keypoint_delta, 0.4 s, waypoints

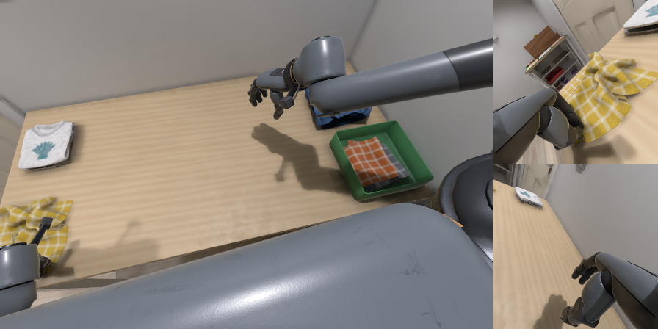R 54 472 419, 0 100 1, -71 -1 71, 55, tips 17 11 123, 27 82 125, 6 82 125, -16 83 121. L -542 651 41, -1 100 0, 100 1 1, 0, tips 17 -38 123, 23 -46 123, 6 -52 124, -13 -48 121. Base. Camera 667, 0 89 46, 100 0 0

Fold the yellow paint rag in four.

R499500500504500497497500503t500500500i500500500m500500500r500500500 L498496500500500500500500500t504476489i499511495m500508496r500499500
